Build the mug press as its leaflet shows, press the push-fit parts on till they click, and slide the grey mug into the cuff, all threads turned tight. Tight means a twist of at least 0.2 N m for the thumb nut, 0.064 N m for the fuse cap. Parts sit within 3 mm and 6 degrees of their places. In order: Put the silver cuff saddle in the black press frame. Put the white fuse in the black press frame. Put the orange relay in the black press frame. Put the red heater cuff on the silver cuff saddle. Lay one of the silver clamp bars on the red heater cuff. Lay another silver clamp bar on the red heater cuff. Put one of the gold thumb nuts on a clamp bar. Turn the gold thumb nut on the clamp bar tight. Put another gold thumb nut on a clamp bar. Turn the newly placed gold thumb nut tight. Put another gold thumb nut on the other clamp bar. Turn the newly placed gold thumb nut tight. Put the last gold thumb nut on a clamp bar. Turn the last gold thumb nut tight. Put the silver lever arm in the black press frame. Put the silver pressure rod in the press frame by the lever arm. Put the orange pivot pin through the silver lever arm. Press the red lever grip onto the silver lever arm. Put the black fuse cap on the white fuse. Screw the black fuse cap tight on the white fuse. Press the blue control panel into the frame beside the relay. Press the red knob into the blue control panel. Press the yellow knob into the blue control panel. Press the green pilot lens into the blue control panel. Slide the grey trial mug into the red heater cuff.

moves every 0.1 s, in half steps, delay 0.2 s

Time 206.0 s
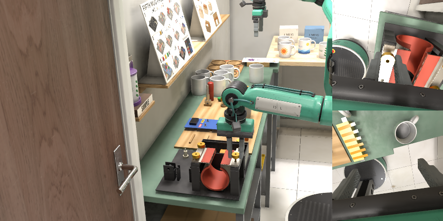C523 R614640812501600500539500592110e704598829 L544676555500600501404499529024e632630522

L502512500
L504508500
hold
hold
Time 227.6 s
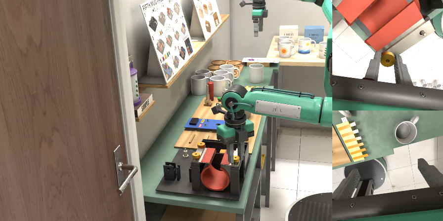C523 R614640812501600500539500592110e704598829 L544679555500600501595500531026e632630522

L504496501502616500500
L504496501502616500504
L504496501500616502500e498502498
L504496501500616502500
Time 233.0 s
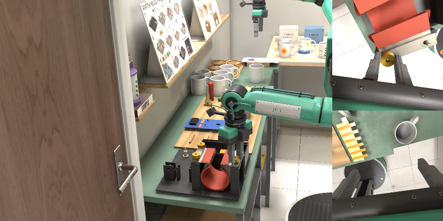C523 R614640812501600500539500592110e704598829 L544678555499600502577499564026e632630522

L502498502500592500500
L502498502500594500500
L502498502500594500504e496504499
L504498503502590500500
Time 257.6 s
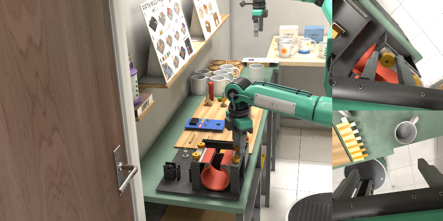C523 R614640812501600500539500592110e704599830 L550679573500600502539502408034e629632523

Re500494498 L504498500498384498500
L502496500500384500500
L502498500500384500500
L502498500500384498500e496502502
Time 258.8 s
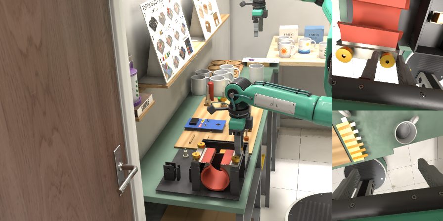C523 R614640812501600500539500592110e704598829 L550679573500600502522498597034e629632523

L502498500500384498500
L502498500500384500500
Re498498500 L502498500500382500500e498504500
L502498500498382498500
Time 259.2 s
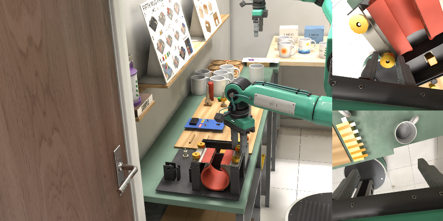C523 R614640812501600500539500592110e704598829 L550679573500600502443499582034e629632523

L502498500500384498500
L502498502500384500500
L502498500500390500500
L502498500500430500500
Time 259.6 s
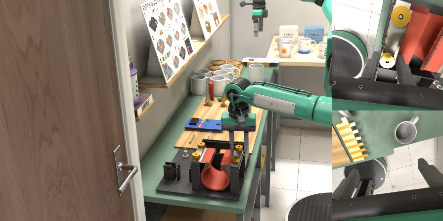C523 R614640812501600500539500592110e704598829 L550679573500600502401500512034e629632523

L502498500
L502498502500496500500
L502498500500500500466
L502498500
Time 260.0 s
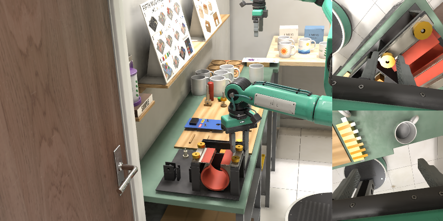C523 R614640812501600500539500592110e704598829 L550679573500600502404500471034e629631523

hold
hold
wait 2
L502498500500546500504e496506502
L502498500500594502500
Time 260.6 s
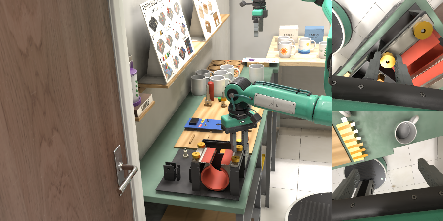C523 R614640812501600500539500592110e704598829 L550679573500600502404500471026e629631523

L502498500500616502500
L502498500500616502500
Re498500502 L502498500500616502500e498504500
L502498500500616502500
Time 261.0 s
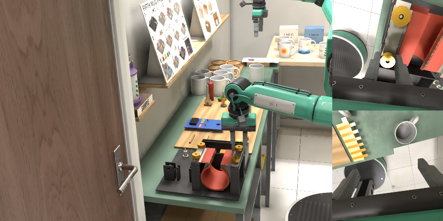C523 R614640812501600500539500592110e704598829 L550679573500600502406500533026e629632523

L502498500502618502500
L502498500502618502500
L502498500502618502500
L502498500502616502500e498504502
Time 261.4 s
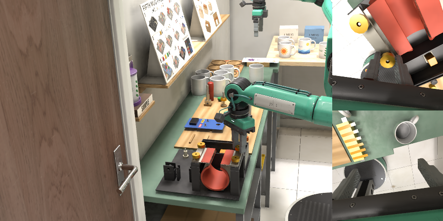C523 R614640812501600500539500592110e704598829 L550679573500600501461499592026e629632523

L502498500502616502500
L502498500502616502500
L502498502502616502500
Re498500502 L502496502502618502500e496504500
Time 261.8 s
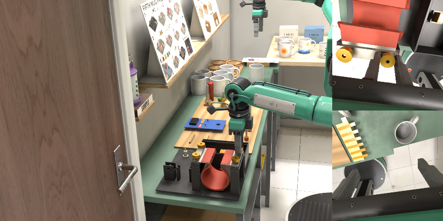C523 R614640812501600500539500592110e704599829 L550679573500600502542499591026e629632523

Re500494500 L502496502500618502500
L502496502500616502500
L502496502500616502500
L502496502502616502500
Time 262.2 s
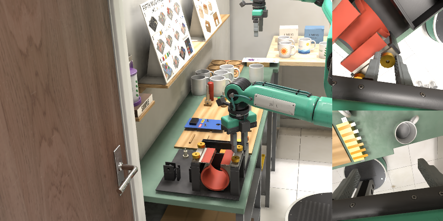C523 R614640812501600500539500592110e704598830 L550679573500600502596499529026e629632523

L502496502502616502500
L502496502502618502500e498504502
L502496502500616502500
L502496502502616504500
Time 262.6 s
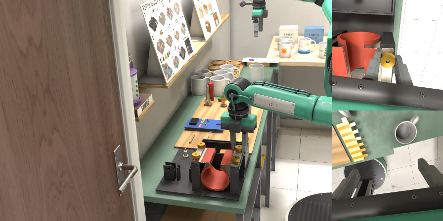C523 R614640812501600500539500592110e704598829 L550679573501600502586500449026e629632523

L502496502502618504500
L502496500502616502500e500502502
L502496500500616502500
L502496500502608502510
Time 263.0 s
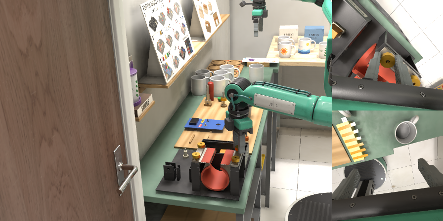C523 R614640812501600500539500592110e704598829 L550679573500600501519501402026e629632523

L502496502502570502508
L502498500500528500500
hold
L502498500500492500500
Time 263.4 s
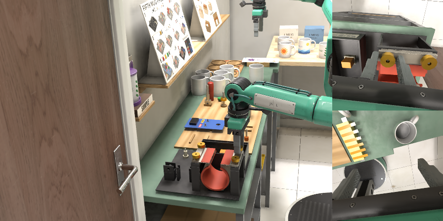C523 R614640812501600500539500592110e704598829 L550679573500600502458502409034e629632523

L504498500500454500500
Re498500502 L504498500500410500500e498506500
L502498500500388500500
L500498502500384500500
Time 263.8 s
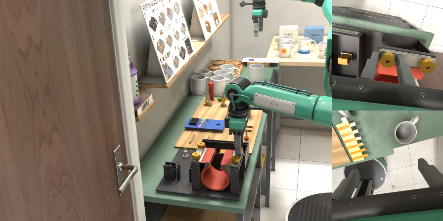C523 R614640812501600500539500592110e704598829 L550679572500600502478502402034e629632523

L502500502500382498500
L502498502500384498500
L502498500498384498500e496502502
L502498500498384498500
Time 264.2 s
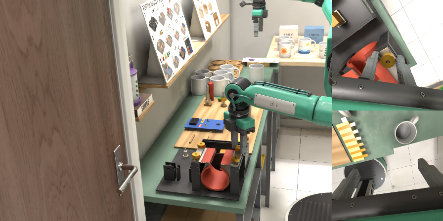C523 R614640812501600500539500592110e704598830 L550679573500600502558502418034e629632523

L502498500500382498500
L502498500500384498500
L502498500500382498500e498504500
Re500494498 L502498500498384500500
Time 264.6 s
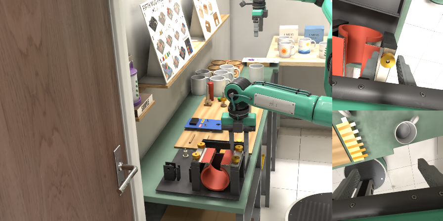C523 R614640812501600500539500592110e704599830 L550679573500600502599500488034e629632523

L502498500498384500500e498502502
L502498500500384498500
L502498500500384498500
L502496502500382498500
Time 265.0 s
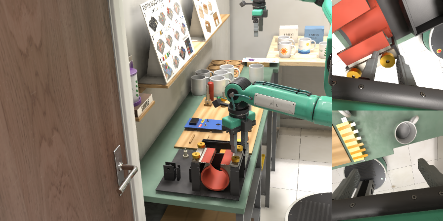C523 R614640812501600500539500592110e704598829 L550679573500600501576499565034e629632523

Re498500502 L502498502500382500500e498504500
L502498500500384500500
L502498500500384500500
L504500500500384498500
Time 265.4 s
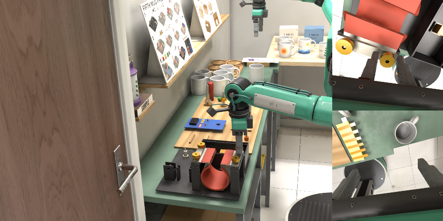C523 R614640812501600500539500592110e704598829 L550679573500600502501498600034e629632523

L502498500500384498500e496502502
L502498500500384498500
L502498500500384498500
L502498500498384500500
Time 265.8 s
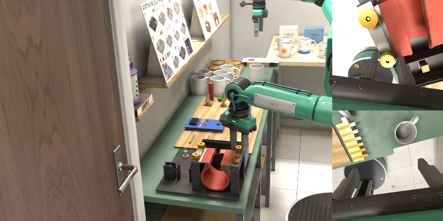C523 R614640812501600500539500592110e704598829 L550679573500600502427499568034e629632523

L502498500498384500500e496502502
Re500494498 L502498502500390500500
L502498502500430500500
L502498500500474500500
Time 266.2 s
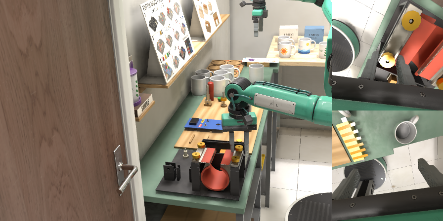C523 R614640812501600500539500592110e704599829 L550679573500600501400500492034e629632523

L502498500500496500500
L502498500500500500493
hold
L502498500500500500493
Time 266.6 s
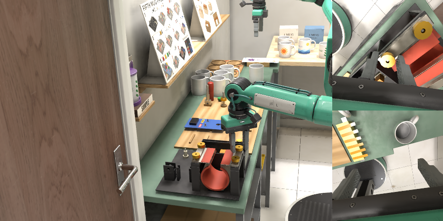C523 R614640812501600500539500592110e704598829 L550679573500600501404500471034e629631523

L502498500500500500493
hold
hold
L502498500500500500493
L502498500500500500504
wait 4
L502498500500544500500e498504502
L502498500500588502500
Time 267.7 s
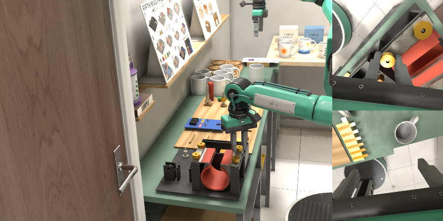C523 R614640812501600500539500592110e704598829 L550679573500600501404500471025e629631523

L502498500502610502500
L502498500502612502500
Re498500502 L502498500500612502500e496506500
L502498500500610502500
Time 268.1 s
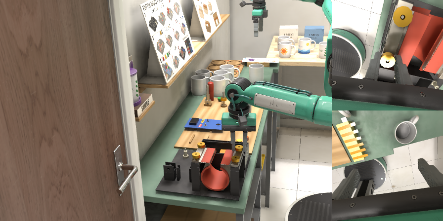C523 R614640812501600500539500592110e704598829 L550679573500600502405499530025e629632523

L502496500500610502500
L502496500500612502500
L502496500500612502504
L502496500500610502500e498502502
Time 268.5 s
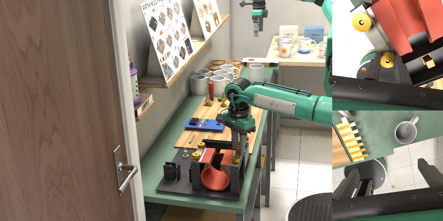C523 R614640812501600500539500592110e704598829 L550679573500600502455499589025e629632523

L502496502502610502500
L502496502502610502500
L502496502502612502500
L502496502502612502500e500504502
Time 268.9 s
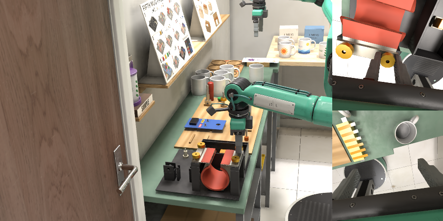C523 R614640812501600500539500592110e704598829 L550679573500600501532499595025e629632523

L502496500502612502500
L502496500502610502500
L502496500502610502500
Re498498500 L502496502502610502500e498504500
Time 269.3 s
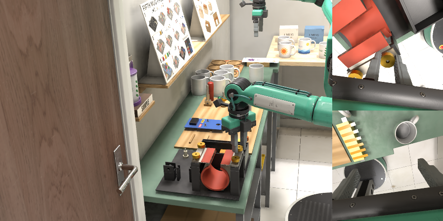C523 R614640812501600500539500592110e704599829 L550679573500600501590499543025e629632523

L502496502502612502500
L502496502502612502500
L502496502502612502500
L502496500500612502500
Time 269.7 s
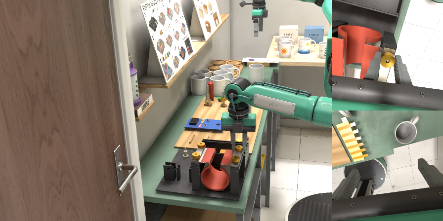C523 R614640812501600500539500592110e704598829 L550679573501600502594500466025e629632523

L502496500500612502500e500504502
L502496500502606502500
L502496502502570502504
L502496502500530502504
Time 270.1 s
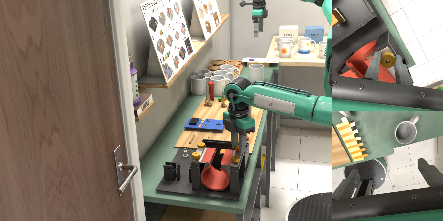C523 R614640812501600500539500592110e704598829 L550679573500600501542501409027e628632523

hold
L502498500500500500500
hold
hold
L502498500500500500513
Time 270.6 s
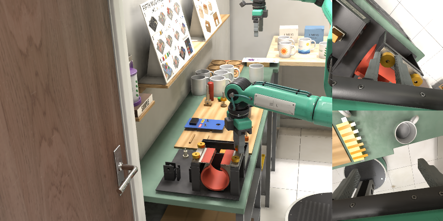C523 R614640812501600500539500592110e704599829 L550679573500600502522502402026e629632523

hold
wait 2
L502492502
L502482502
L502468502
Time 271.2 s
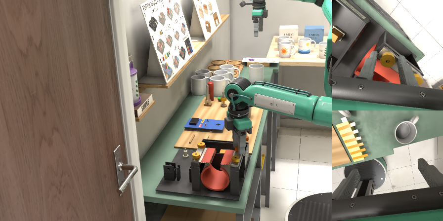C523 R614640812501600500539500592110e704599829 L550679573500600502522502402039e629632523

L502458504500498500500
L502462518500492498500
L501478544501482496500
L502496578503470496503
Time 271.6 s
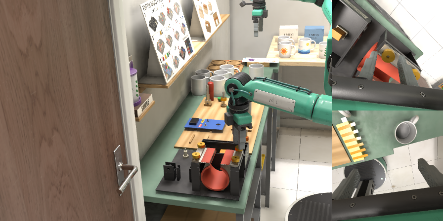C523 R614640812501600500539500592110e704599829 L550673573500600502522502403039e628632523

L501510607503460494500
L501516625503454492500
L500518631503452492500e410492539
L500518631505452493500e413490547
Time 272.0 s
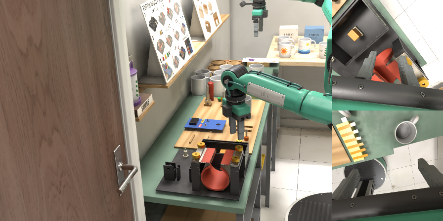C523 R614640812501600500539500592110e704599829 L550672587503600504541502409042e618631526

Re498498500 L500518629507452493500e415488549
L500518629507450493500
L500516629507450495500
L500518631509450495500
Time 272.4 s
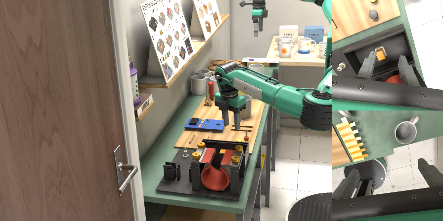C523 R614640812501600500539500592110e704598829 L549676615507599508570501428042e600629535

L498518629510452497500
L497516625510452497500e428496573
L497516627510452497500
L495516627510452499500
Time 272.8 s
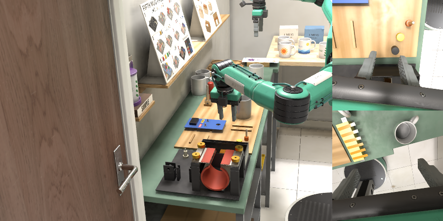C523 R614640812501600500539500592110e704598829 L549680642507598516590501457042e584629548

L495518626510452499500
L493518628510450501500
L493516626510452503500e445504597
L493516628510452503500e448504603
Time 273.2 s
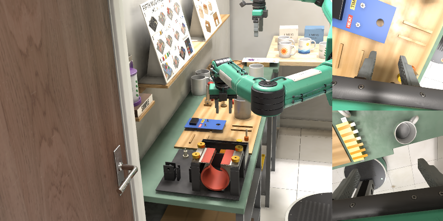C523 R614640813501600500539500592110e704598829 L548684668502597524599500490042e570630565

L493516626510450503500e453506609
L491518626511450505500e460510614
L489516626511450505500
L491516626509452505500
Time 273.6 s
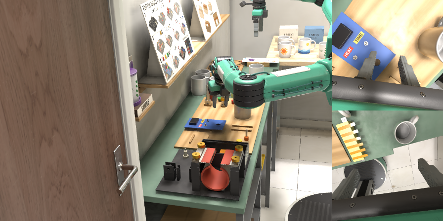C523 R614640813501600500539500592110e704598829 L547688695493595529597500525042e560631586

L491516626509450507500
L491516622509452509500e492514632
L490516618509454509500e502514629
L492512598507460507500e508512612
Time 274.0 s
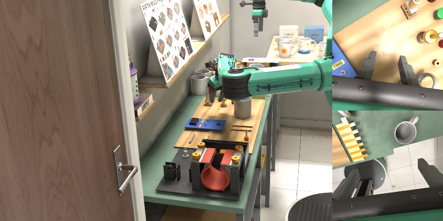C523 R614640813501600500539500592110e704599829 L546692722480593530582500557042e554634612

L494508567505470505500e510510583
L494504535502482504500e508508545
L495498513e502502520
Re496504499
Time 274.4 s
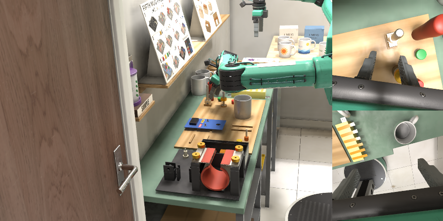C523 R614640813501600499539500592110e704598829 L545695742468591526563500577042e556636635

hold
hold
hold
hold
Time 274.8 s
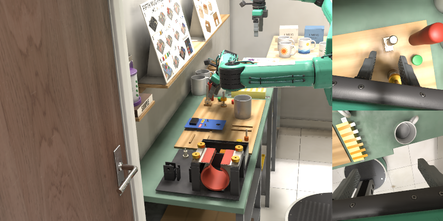C523 R614640813501600500539500592110e704598829 L544695745466591526561500579042e556635638

L500496498
L499496494
hold
hold
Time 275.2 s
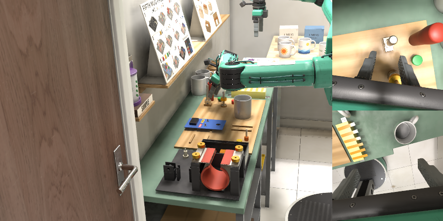C523 R614640813501600500539500592110e704598829 L544695744466591526561500579042e556635638

hold
L498500500
L494502503
L489506507
L483508512
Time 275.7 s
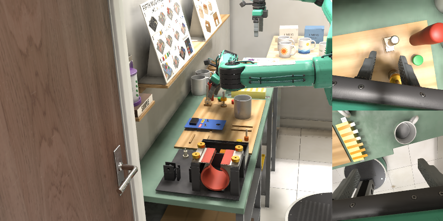C523 R614640813501600500539500592110e704598829 L544695744466591526561500579042e556635637

L482510514
L481510512
L487508508
L491504505
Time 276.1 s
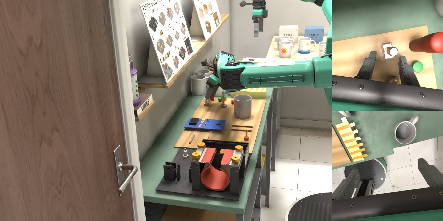C523 R614640813501600500539500592110e704598829 L540697747466591526561500579042e556637640

hold
hold
hold
L502498498502500500460
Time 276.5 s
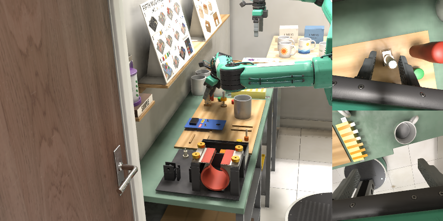C523 R614640813501600500539500592110e704598829 L538698749466591526561500579042e557638642

L502498498502500500460
L502498498500500500460
hold
hold
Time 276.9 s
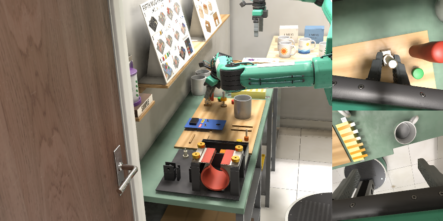C523 R614640813501600500539500592110e704598829 L538698749467590526561499579017e557638641

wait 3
L502488498
L502476498
L500458498
L500448498
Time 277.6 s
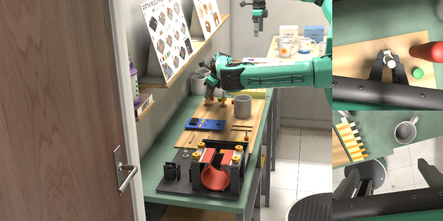C523 R614640813501600500539500592110e704598829 L538698749467591526561500579016e557638642

L501452496
L501466496
L500482498
hold
